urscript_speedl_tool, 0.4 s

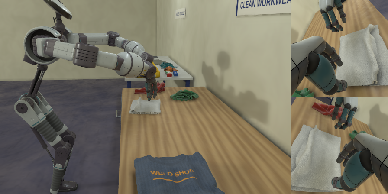R 35 503 1672, 0 100 3, 35 -3 94, 43, tips 22 26 153, 30 89 155, 6 89 155. L 34 505 1917, 1 100 -3, -35 3 94, 42, tips 22 -27 153, 30 -89 155, 6 -89 155. Base. Camera 1417, 0 29 96, 100 0 0

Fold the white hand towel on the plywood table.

speedl(in_tool([-0.058, 0.020, 0.068, 0.00, 0.02, -0.53]), a=5) # right
rq_move(164) # right
set_thumb([0.000, 0.000, 0.000]) # right
set_index([0.000, 0.000, 0.000]) # right
set_middle([0.000, 0.000, 0.000]) # right
speedl(in_tool([-0.052, -0.063, 0.063, 0.01, 0.02, 0.56]), a=5) # left
rq_move(164) # left
set_thumb([0.000, 0.000, 0.000]) # left
set_index([0.000, 0.000, 0.000]) # left
set_middle([0.000, 0.000, 0.000]) # left
set_base([0.000, 0.000, 0.000])
